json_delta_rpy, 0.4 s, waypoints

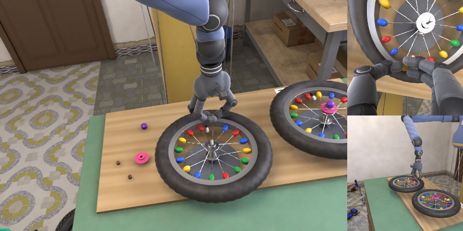R 670 -105 113, 3 -1 -100, 5 -100 1, 2, tips 0 -15 158, 15 4 158, -15 15 160. Camera 1359 -313 789, -74 9 -67, 22 97 -11

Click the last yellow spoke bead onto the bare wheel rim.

{"arm": {"position": {"x": 1.2, "y": 1.3, "z": -1.9}, "rotation": {"roll": 0.3, "pitch": 0.4, "yaw": -0.6}, "grip": 0.00, "thumb": {"thumb_x": 0.0, "thumb_y": 4.7, "thumb_z": -1.9}, "index": {"index_x": 0.0, "index_y": -0.4, "index_z": -0.2}, "middle": {"middle_x": 0.0, "middle_y": -6.5, "middle_z": -3.4}}}
